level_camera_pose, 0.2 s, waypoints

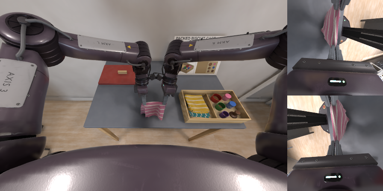R 118 480 274, -8 91 -41, 0 41 91, 3. L 4 482 272, 8 91 -41, 0 -41 -91, 3. Base. Head 0 56. Camera 624, 0 83 55, 100 0 0
R530620318492591459500541591003 L501621318508591459500459409003 B500500500 E500500

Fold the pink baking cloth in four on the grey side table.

R530624325492592463500538593004 L501625325508592462500462407003 E498499
